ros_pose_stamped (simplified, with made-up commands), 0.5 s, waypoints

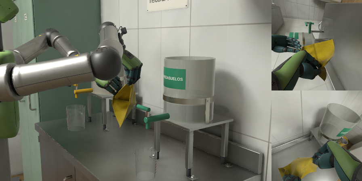R 562 -22 302, 6 37 -93, 74 -64 -21, 0, tips 15 40 125, 21 50 126, 4 47 126, -12 47 122, -27 49 109. L 521 86 231, 69 23 -69, -31 95 0, 0, tips 15 -37 125, 21 -52 126, 4 -49 126, -13 -48 122, -28 -50 109. Camera 175 -1169 481, 33 93 -18, 94 -33 -1
right_pose: {position: {x: 0.5615, y: -0.0221, z: 0.3018}, orientation: {x: -0.900, y: -0.391, z: -0.104, w: 0.160}}
right_gripper: {position: 0.0000}
right_thumb: {thumb_x: 0.0150, thumb_y: 0.0397, thumb_z: 0.1250}
right_index: {index_x: 0.0213, index_y: 0.0500, index_z: 0.1255}
right_middle: {middle_x: 0.0038, middle_y: 0.0472, middle_z: 0.1256}
right_ring: {ring_x: -0.0125, ring_y: 0.0467, ring_z: 0.1219}
right_little: {little_x: -0.0272, little_y: 0.0486, little_z: 0.1093}
left_pose: {position: {x: 0.5214, y: 0.0855, z: 0.2306}, orientation: {x: -0.145, y: 0.908, z: 0.062, w: 0.389}}
left_gripper: {position: 0.0000}
left_thumb: {thumb_x: 0.0149, thumb_y: -0.0369, thumb_z: 0.1251}
left_index: {index_x: 0.0210, index_y: -0.0516, index_z: 0.1259}
left_middle: {middle_x: 0.0036, middle_y: -0.0493, middle_z: 0.1261}
left_ring: {ring_x: -0.0127, ring_y: -0.0484, ring_z: 0.1221}
left_little: {little_x: -0.0280, little_y: -0.0502, little_z: 0.1095}

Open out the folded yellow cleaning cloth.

right_pose: {position: {x: 0.5615, y: -0.0221, z: 0.3019}, orientation: {x: -0.900, y: -0.391, z: -0.103, w: 0.160}}
right_thumb: {thumb_x: 0.0167, thumb_y: 0.0595, thumb_z: 0.1173}
right_index: {index_x: 0.0197, index_y: 0.0395, index_z: 0.1217}
right_middle: {middle_x: 0.0043, middle_y: 0.0426, middle_z: 0.1235}
right_ring: {ring_x: -0.0125, ring_y: 0.0474, ring_z: 0.1219}
right_little: {little_x: -0.0271, little_y: 0.0486, little_z: 0.1093}
left_gripper: {position: 0.0378}
left_thumb: {thumb_x: 0.0149, thumb_y: -0.0211, thumb_z: 0.1241}
left_index: {index_x: 0.0208, index_y: -0.0730, index_z: 0.1248}
left_middle: {middle_x: 0.0045, middle_y: -0.0731, middle_z: 0.1251}
left_ring: {ring_x: -0.0120, ring_y: -0.0734, ring_z: 0.1213}
left_little: {little_x: -0.0279, little_y: -0.0755, little_z: 0.1090}
